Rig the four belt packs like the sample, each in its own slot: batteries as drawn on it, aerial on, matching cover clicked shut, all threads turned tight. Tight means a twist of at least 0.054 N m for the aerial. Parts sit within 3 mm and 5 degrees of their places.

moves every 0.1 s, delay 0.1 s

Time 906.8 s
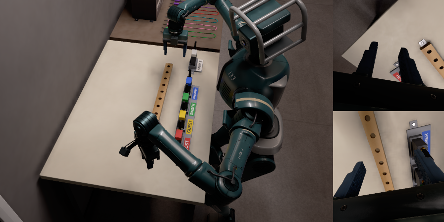C549 R511738555500600500598500483080e564690608 L488740400500600500458500591035e546708358

R482504523
R491503511
hold
R500501500
hold
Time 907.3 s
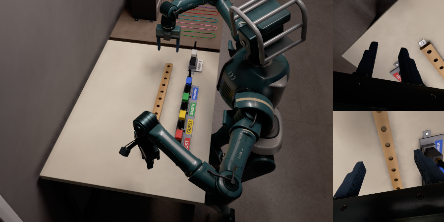C549 R506739562500600500598500483080e564691608 L488740399500600500458500591035e546708358

hold
hold
hold
hold
hold
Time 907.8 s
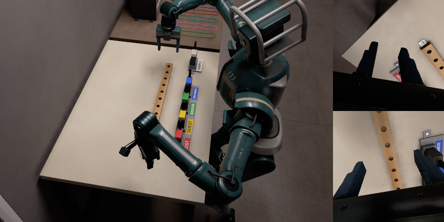C549 R506739562500600500598500483080e564691609 L488740399500600500458500591035e546708358

hold
hold
hold
hold
hold
